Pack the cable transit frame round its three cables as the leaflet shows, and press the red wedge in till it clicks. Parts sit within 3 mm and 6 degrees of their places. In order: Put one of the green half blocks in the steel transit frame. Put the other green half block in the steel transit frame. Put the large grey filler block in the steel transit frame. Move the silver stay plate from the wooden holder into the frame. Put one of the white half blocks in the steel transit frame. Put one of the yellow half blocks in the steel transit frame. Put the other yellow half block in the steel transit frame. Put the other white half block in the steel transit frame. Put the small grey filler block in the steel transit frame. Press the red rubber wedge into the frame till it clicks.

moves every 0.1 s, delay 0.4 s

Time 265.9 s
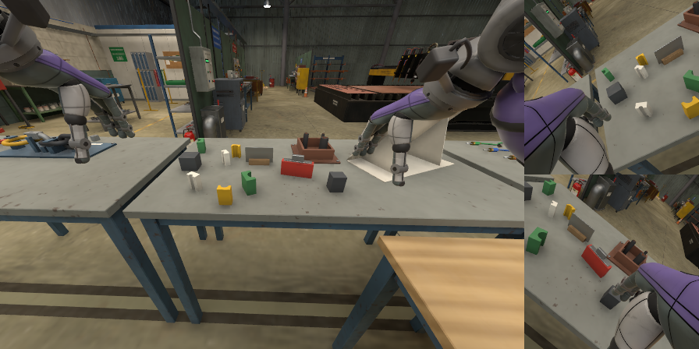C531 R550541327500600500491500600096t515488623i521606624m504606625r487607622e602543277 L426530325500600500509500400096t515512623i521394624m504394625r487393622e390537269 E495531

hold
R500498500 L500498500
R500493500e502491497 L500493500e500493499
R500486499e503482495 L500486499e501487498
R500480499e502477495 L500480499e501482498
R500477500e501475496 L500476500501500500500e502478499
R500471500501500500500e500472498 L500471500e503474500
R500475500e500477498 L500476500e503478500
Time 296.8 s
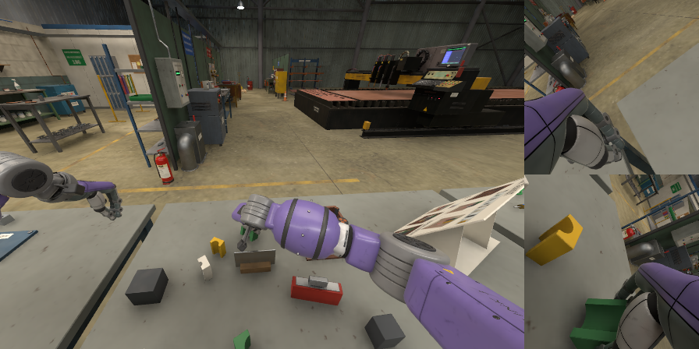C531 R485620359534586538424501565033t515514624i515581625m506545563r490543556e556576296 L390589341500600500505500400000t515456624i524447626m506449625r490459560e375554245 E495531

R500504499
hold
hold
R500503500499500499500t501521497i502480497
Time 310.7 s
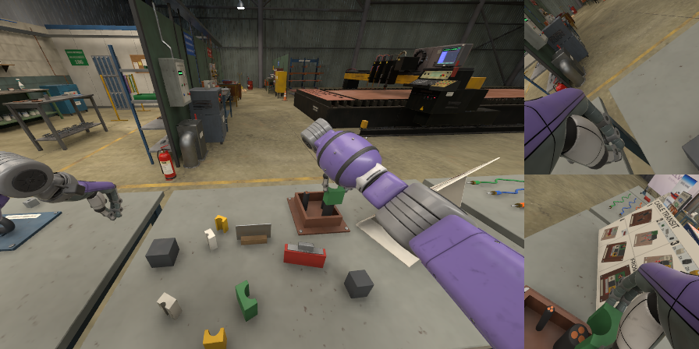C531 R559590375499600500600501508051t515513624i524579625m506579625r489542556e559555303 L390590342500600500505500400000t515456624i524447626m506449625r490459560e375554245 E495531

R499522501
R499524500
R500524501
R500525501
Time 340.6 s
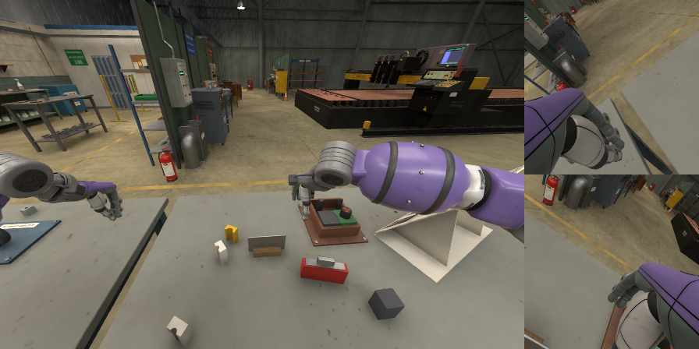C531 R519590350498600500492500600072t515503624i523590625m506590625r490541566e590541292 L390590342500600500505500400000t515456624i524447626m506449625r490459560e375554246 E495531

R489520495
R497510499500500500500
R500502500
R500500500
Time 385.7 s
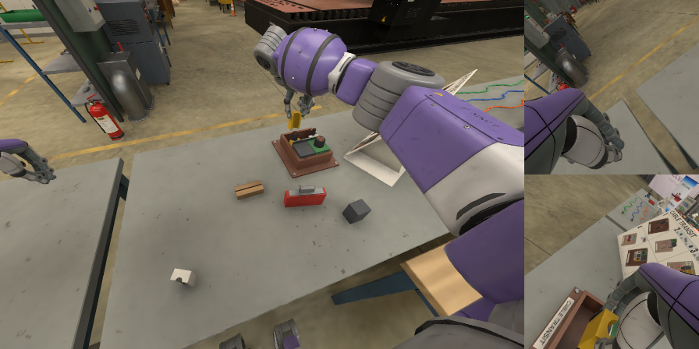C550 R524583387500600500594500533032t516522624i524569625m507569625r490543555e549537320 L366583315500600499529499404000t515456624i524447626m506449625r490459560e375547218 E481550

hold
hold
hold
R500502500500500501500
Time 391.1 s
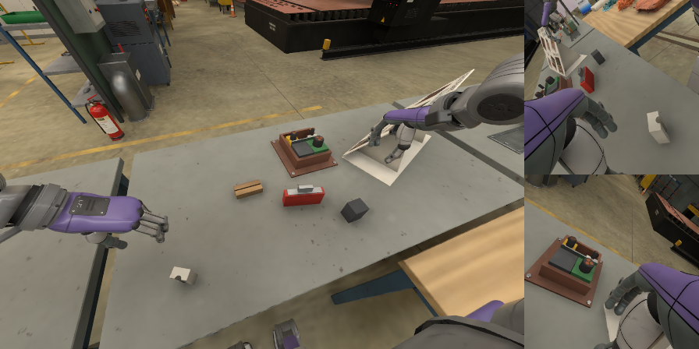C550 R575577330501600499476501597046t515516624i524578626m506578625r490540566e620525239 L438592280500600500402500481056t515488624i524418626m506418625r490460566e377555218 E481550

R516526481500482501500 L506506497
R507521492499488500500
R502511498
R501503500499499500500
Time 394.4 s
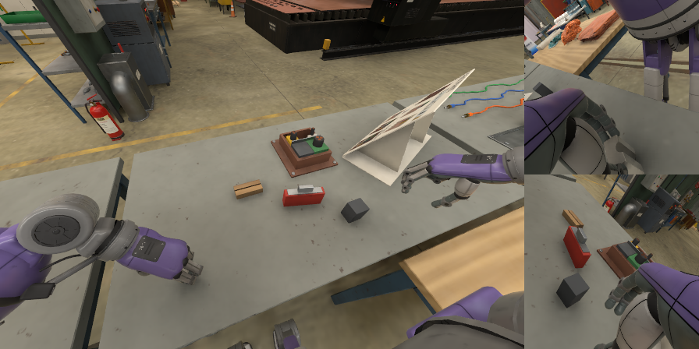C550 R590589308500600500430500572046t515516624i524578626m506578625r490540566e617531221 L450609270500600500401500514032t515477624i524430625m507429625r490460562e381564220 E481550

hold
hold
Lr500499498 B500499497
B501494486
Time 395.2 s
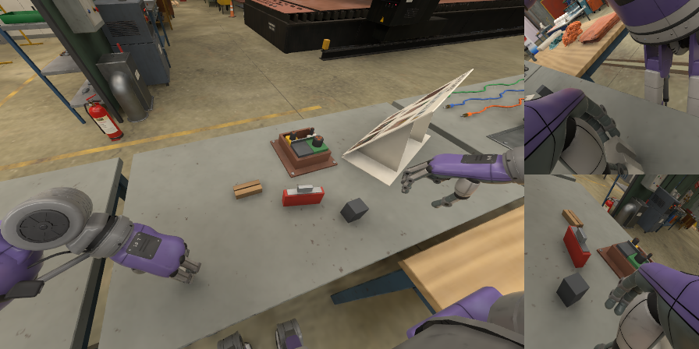C550 R590589308500600500430500572046t515516624i524578626m506578625r490540566e618531221 L450606270500600500401500514032t515477624i524430625m506430625r490458556e381563221 E481550

B506472430
B506471428
B506471429
B505472432
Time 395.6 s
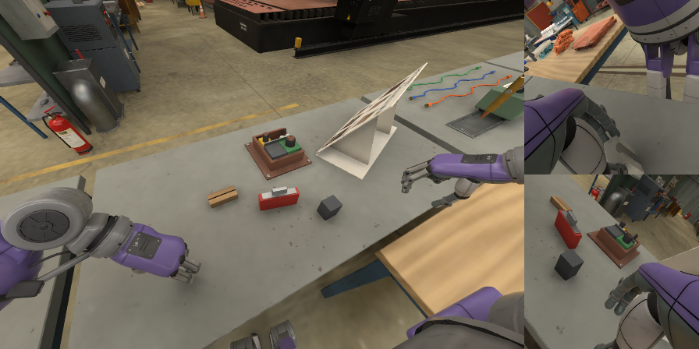C550 R590589308500600500430500572046t515516624i524578626m506578625r490540566e618531221 L450605270500600500401500514032t515477624i524430625m506430625r490458556e381563221 E481550

B505475439
B504480450
B503485462
B502491475
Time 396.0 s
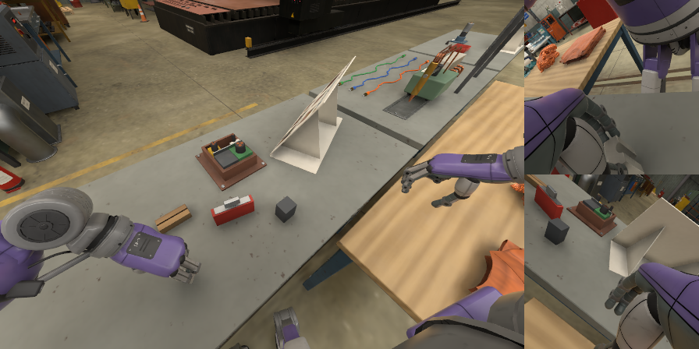C550 R590589308500600500430500572046t515516624i524578626m506578625r490540566e618531221 L450605270500600500401500514032t515477624i524430625m506430625r490458556e380563221 E481550

hold
hold
hold
hold
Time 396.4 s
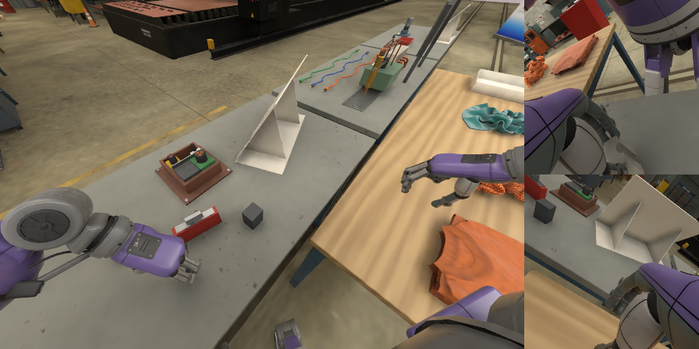C550 R590589309500600500430500572046t515516624i524578626m506578625r490540566e617531221 L450605270500600500401500514032t515477624i524430625m506430625r490458556e380563221 E481550

hold
L499487506500497500500
L496473512500493500500
L495463520500490500500
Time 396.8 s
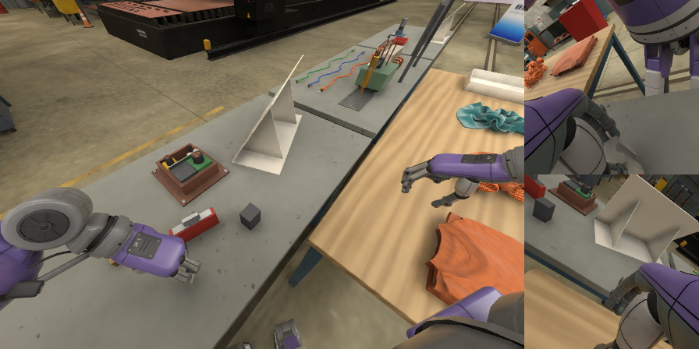C550 R590589309500600500430500572046t515516624i524578626m506578625r490540566e618531221 L450605270500600500401500514032t515477624i524430625m506430625r490458556e380563221 E481550

L494459528500487500500
L493463538500485500500
L492472546500484500500
L491485550500485500500
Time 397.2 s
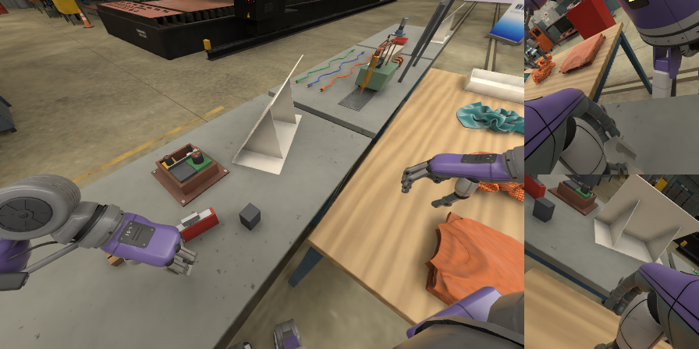C550 R590589309500600500430500572046t515516624i524578626m506578625r490540566e618531221 L449595275500600500400500505032t515477624i524430625m506430625r490458556e380560224 E481550

L490493553500485500500
L489498554500486500500e511498528
L488499555501486500500e512496528
L488500554501486501500e514497528
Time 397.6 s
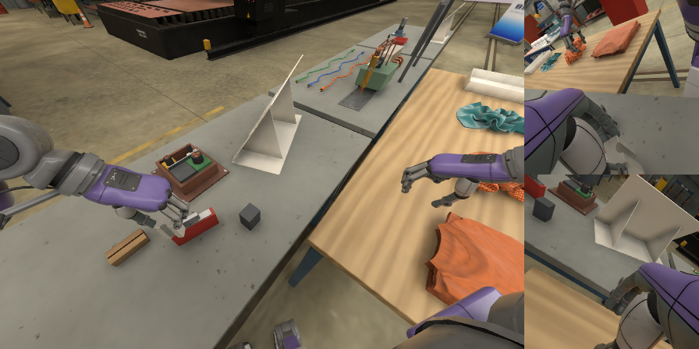C550 R590589309500600500430500572046t515516624i524578626m506578625r490540566e618531221 L445583294500600500402500482032t515477624i524430625m506430625r490458556e382557236 E481550

L488501554501486501500e515496529
L488501554501486501500
L488501554501486501500
L489500554501486500500
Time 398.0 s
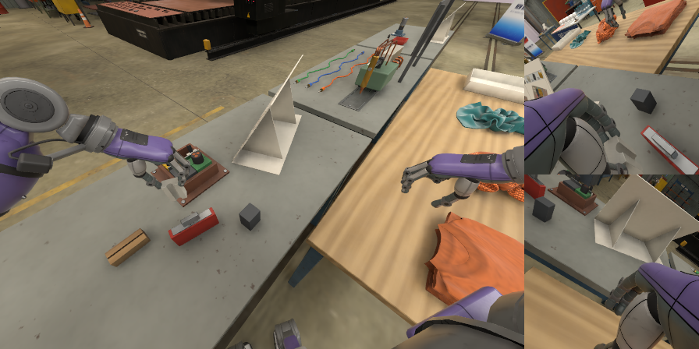C550 R590589309500600500430500572046t515516624i524578626m506578625r490540566e618531221 L440582318500600499408500461032t515477624i524430625m506430625r490458556e387556249 E481550

L488501555502486500500
L488501555502486501500
L489501553501486501500
L491501545501488502500
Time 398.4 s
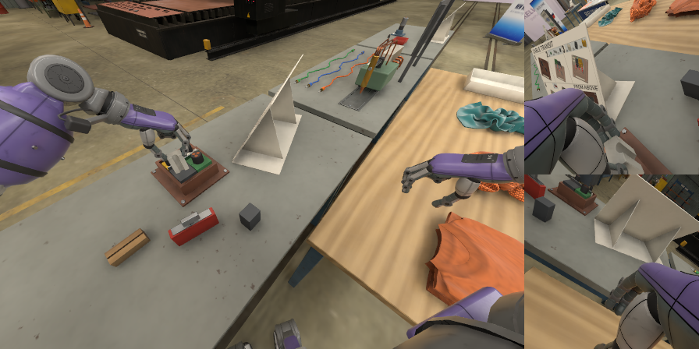C550 R590589308500600500430500572046t515516624i524578626m506578625r490540566e618531221 L435582342501600498418500443032t515477624i524430625m506430625r490458556e396553262 E481550

L493501533501492502500
L496500518501496501500
hold
hold
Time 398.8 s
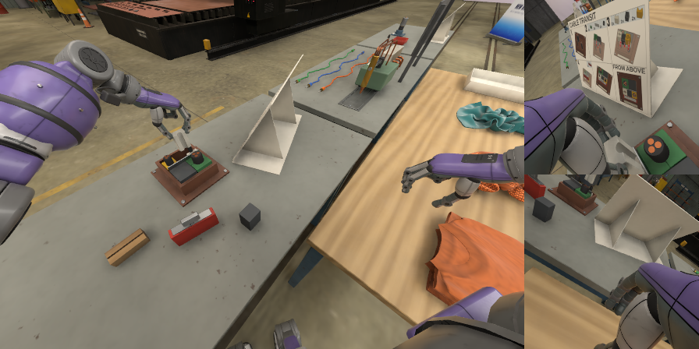C550 R590589308500600500430500572046t515516624i524578626m506578625r490540566e617531221 L430582364501600499431500428032t515477624i524430625m506430625r490458556e411545276 E481550

hold
hold
hold
L500503500500499501500
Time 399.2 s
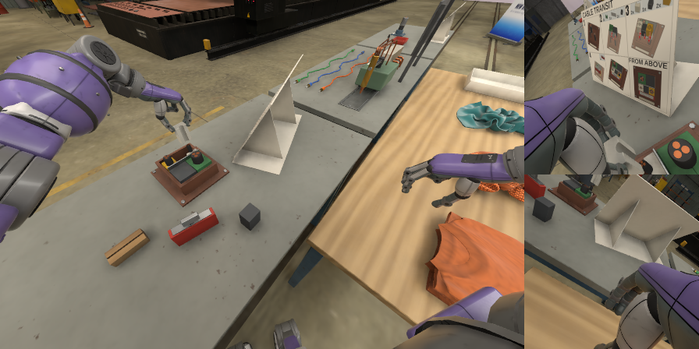C550 R590589308500600500430500572046t515516624i524578626m506578625r490540566e618531221 L429582368500600499434500425032t515477624i524430625m506430625r490458556e416542280 E481550

L500506501
L500509501500499501500
L500512500
L500516500
L500517500
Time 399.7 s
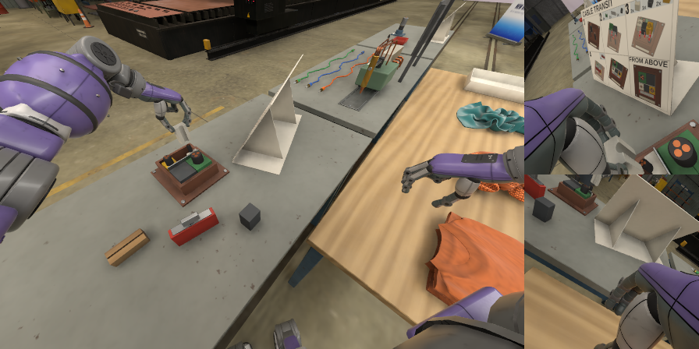C550 R590589308500600500430500572046t515516624i524578626m506578625r490540566e618531221 L429583368499600499434499425032t515477624i524430625m506430625r490458556e416543280 E481550

L500518500
L500518500
L501519500
L501519499
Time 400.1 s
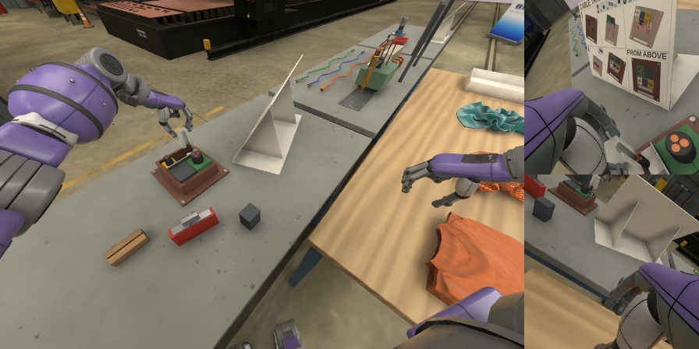C550 R590589308500600500430500572046t515516624i524578626m506578625r490540566e618531221 L429589368499600499435499424032t515477624i524430625m506430625r490458556e416546279 E481550

L501519499
L501519500
L501519500
L501517500
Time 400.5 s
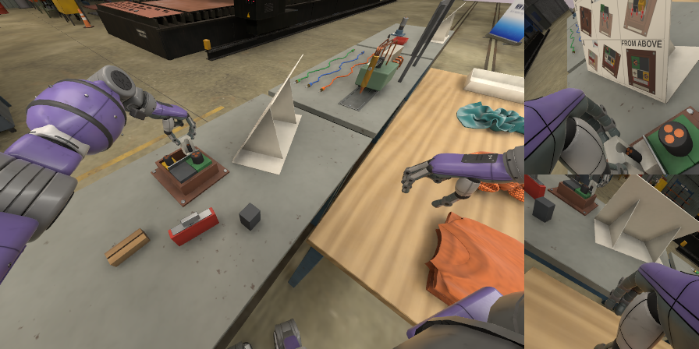C550 R590589308500600500430500572046t515516624i524578626m506578625r490540566e618531221 L429597368499600499435499424032t515477624i524430625m506430625r490458556e418550279 E481550

L500511500
hold
L500501500
hold
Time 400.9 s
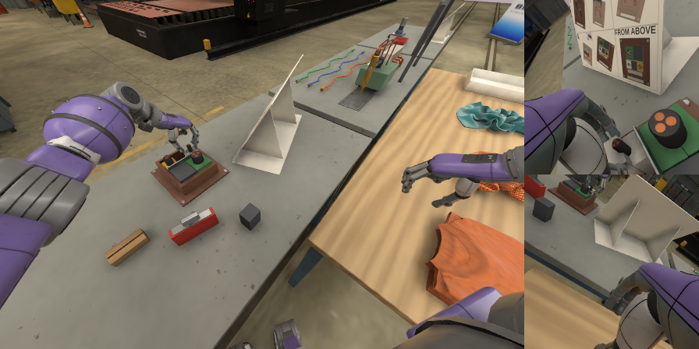C550 R590589308500600500430500572046t515516624i524578626m506578625r490540566e618531221 L429605368499600499435499424032t515477624i524430625m506430625r490458556e420553279 E481550

Lt503473492i498514496m500512496r500499500
Lt501491498i499505499m500504499
Lt500501500i500499500m500499500r500501500
Lt500501500m500499500r500501500
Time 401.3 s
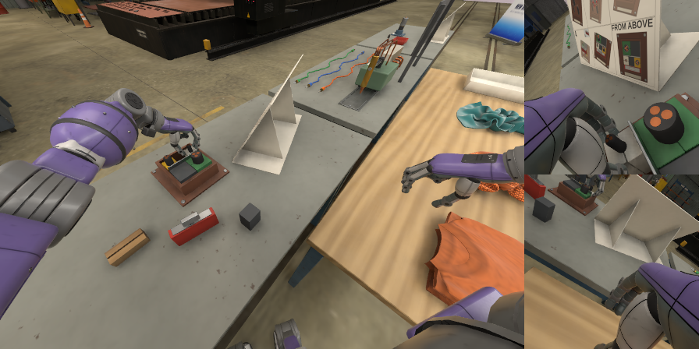C550 R590589308500600500430500572046t515516624i524578626m506578625r490540566e618531221 L430607368499600499435499424032t515478624i524431625m506430625r490458556e420553280 E481550

Lt500501500i500498500m500498500
Lt500501500i500497500m500498500
Lt500504500i500494500m500494500r500500502
Lt500509500i500487500m500487500r500501505
Lt500511500i500482500m500482500r500501506
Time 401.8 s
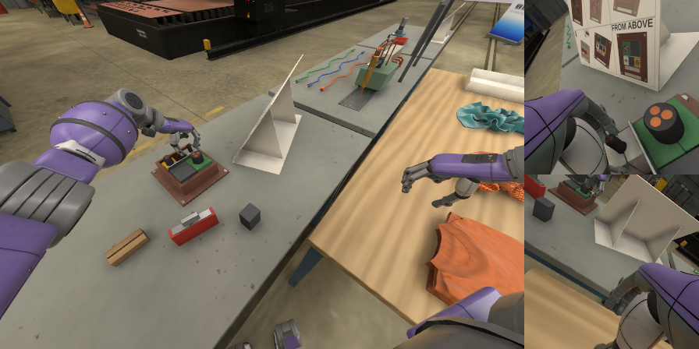C550 R590589308500600500430500572046t515516624i524578626m506578625r490540566e618531221 L430607368499600500435499424037t515481624i523429625m506429625r490458556e420553279 E481550

Lt500507500m500484499r500501506
Li500497500m500496500r500501505
Li500503500m500503500
L500497500m500505500r500500502
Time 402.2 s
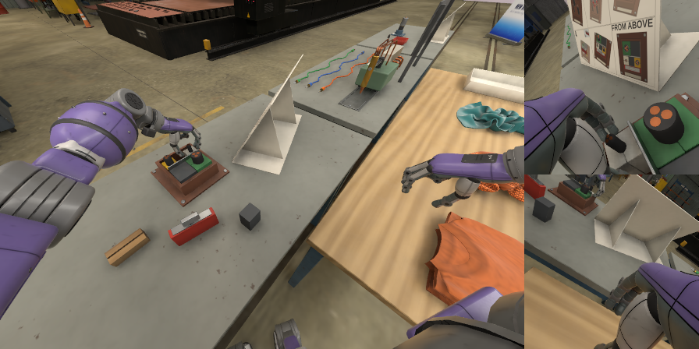C550 R590589308500600500430500572046t515516624i524578626m506578625r490540566e618531221 L429607368499600499435499424057t515489625i523417625m506416625r490459560e420553279 E481550

L500486500
L500473500e491487499
L503461496e482485496
L508456490e478490491
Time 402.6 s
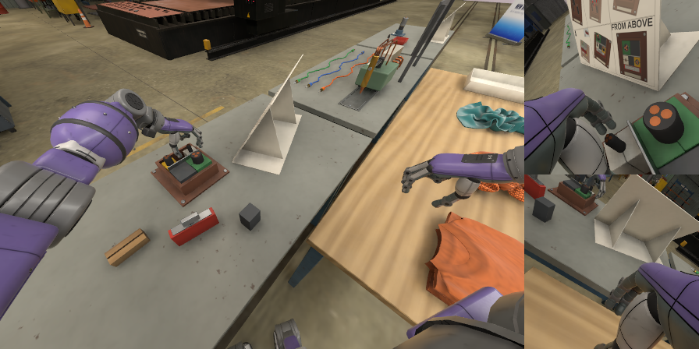C550 R590589308500600500430500572046t515516624i524578626m506578625r490540566e618531221 L430607368499600499435499424064t515492624i523414625m506413625r490460565e420553279 E481550

L517461481
L526469473
L532485466499500499500
L535494463
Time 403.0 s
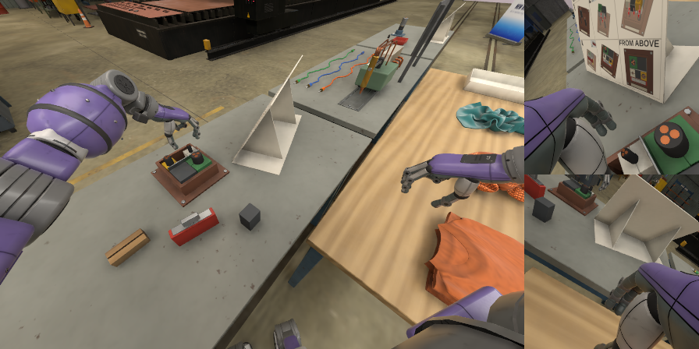C550 R590590309500600500430500572046t515516624i524578626m506578625r490540566e618531221 L431592366498600499435498424063t515492624i523414625m506414625r490460566e413549277 E481550

L535499462
L536501462
L537501461e491507489
L536500462
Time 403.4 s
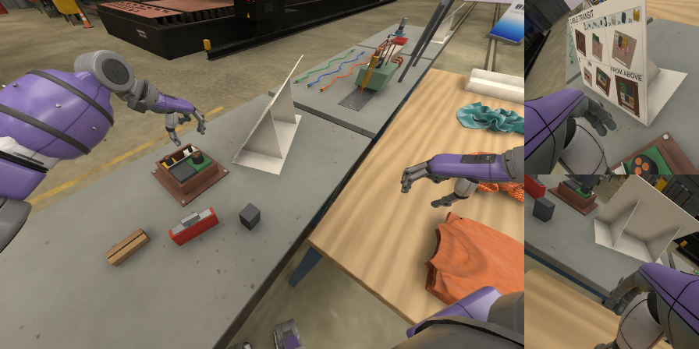C550 R590590309500600500430500572046t515516624i524578626m506578625r490540566e618531221 L444583352498600500435499424063t515492624i523414625m506414625r490460566e403552269 E481550

L536501461
L536502462500500499500
L536504462
L535509462
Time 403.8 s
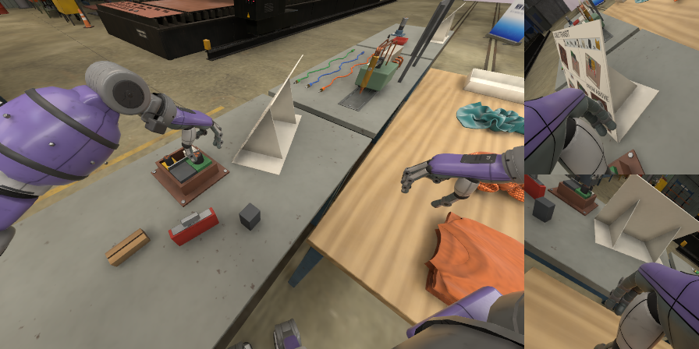C550 R590589309500600500430500572046t515516624i524578626m506578625r490540566e618531221 L460583335499600500435499424063t515492624i523414625m506414625r490460566e399556264 E481550

L532518466
L528527471
L517530482
L508527491
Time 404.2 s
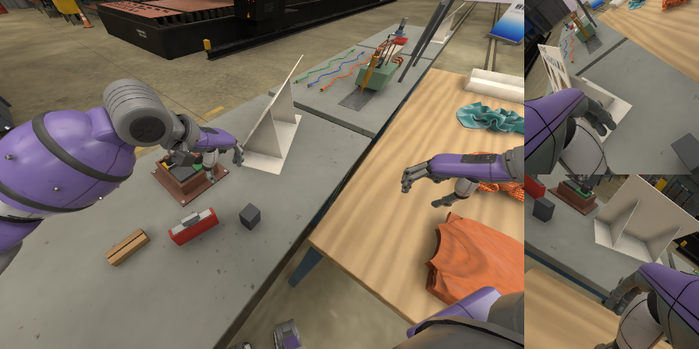C550 R590589309500600500430500572046t515516624i524578626m506578625r490540566e618531221 L476585319499600500435500424063t515492624i523414625m506414625r490460566e400560263 E481550

L503517496
hold
hold
hold
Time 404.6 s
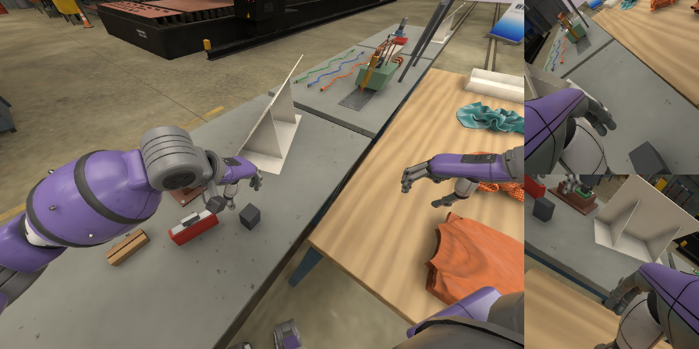C550 R590589309500600500430500572046t515516624i524578626m506578625r490540566e618531221 L484597310499600500435500424063t515492624i523414625m506414625r490460566e403569260 E481550

L504512497500499500500e501504498
L507523493
L506524494
L502519497
L500513500
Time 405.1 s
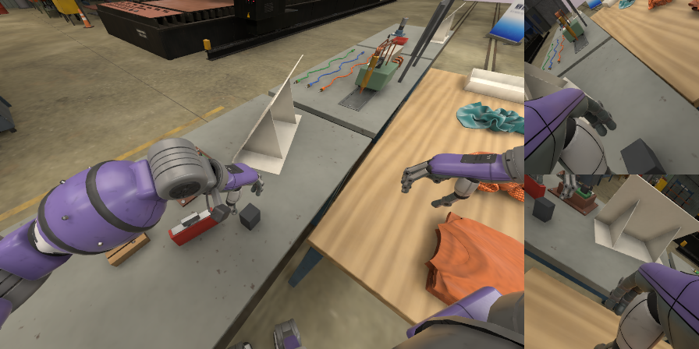C550 R590589309500600500430500572046t515516624i524578626m506578625r490540566e618531221 L484599310500600500435500424063t515492624i523414625m506414625r490460566e403570260 E481550

L500508500
hold
hold
hold
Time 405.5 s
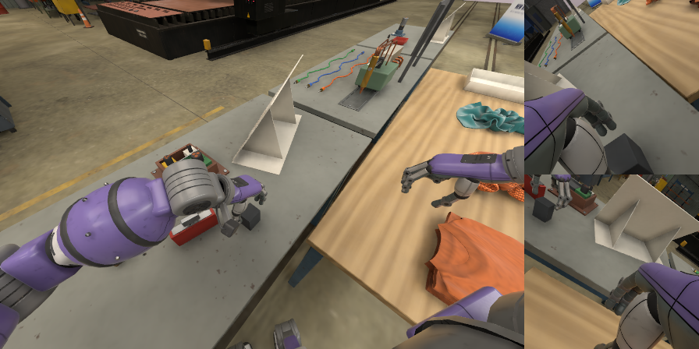C550 R590589309500600500430500572046t515516624i524578626m506578625r490540566e618531221 L486608308499600500436500423063t515492624i523414625m506414625r490460566e404574257 E481550

Lt500496500i500505500m500505500
hold
Lt500496500i500505500m500505500
Lt500496500i500505500m500505500
Lt500496500i500505500
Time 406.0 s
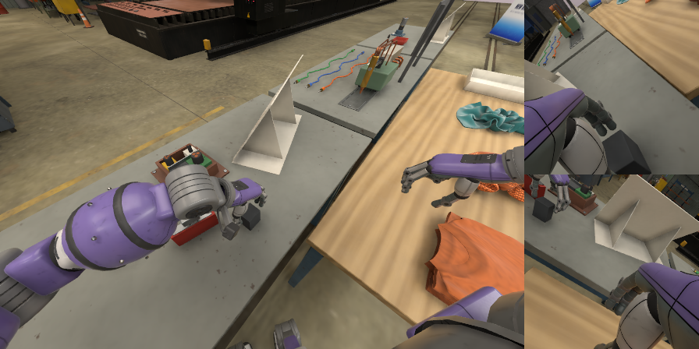C550 R590589309500600500430500572046t515516624i524578626m506578625r490540566e618531221 L486609308500600500436500423061t515491624i523415625m506415625r490460566e405575257 E481550

Lt500496500i500505500m500504500
Lt500496500i500505500m501504500
Lt500496500i500505500m501504500
Lt500496500i501500500m500504500
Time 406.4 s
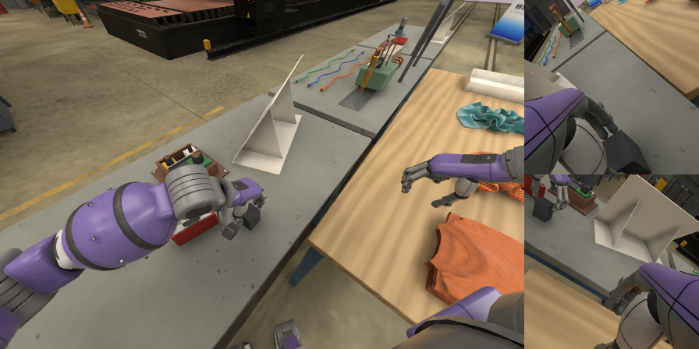C550 R590589309500600500430500572046t515516624i524578626m506578625r490540566e618531221 L486609308500600500436500423049t515486624i523422625m506422625r490460566e404575257 E481550

Lt500499500i500501500m500499500
Lt501487498i499507499m500505499r500500499
Lt502474494i498514497m500512497r500500497
Lt503464489i498519495m499517494
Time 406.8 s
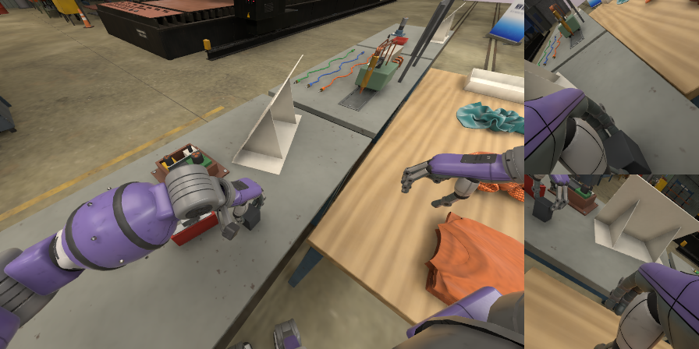C550 R590589309500600500430500572046t515516624i524578626m506578625r490540566e618531221 L486609308500600500436500423043t515484625i524426626m507425625r490460566e404575257 E481550

Lr500500497
L500497500t504465488i498520495m499517494r500500497
L500490500
L498476502499494500500r500500497
L496461504498485501500
